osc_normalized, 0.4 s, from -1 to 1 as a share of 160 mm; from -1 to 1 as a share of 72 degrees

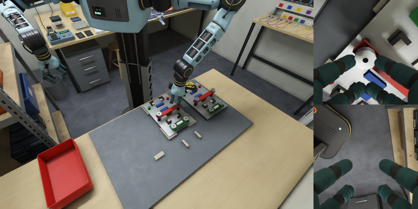R 324 -257 192, -7 -5 -100, 61 -79 0, 31, tips 19 -23 131, 19 24 131, -19 24 131, -19 -23 131. L 227 361 88, 0 -8 -100, 100 7 0, 19, tips 18 17 131, 19 -19 131, -19 -7 127, -19 7 127. Base. Camera 810 428 716, -64 -19 -75, -27 96 -1

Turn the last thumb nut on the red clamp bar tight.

[0.000, 0.000, 0.000, 0.000, 0.000, 0.000, 0.44, 0.000, 0.000, 0.000, 0.000, 0.000, 0.000, 0.000, 0.000, 0.000, 0.000, 0.000, 0.000, -0.076, 0.049, 0.000, 0.004, 0.003, -0.690, 0.91, 0.000, 0.000, 0.000, 0.000, 0.000, 0.000, 0.000, 0.000, 0.000, 0.000, 0.000, 0.000, 0.000, 0.000, 0.000]
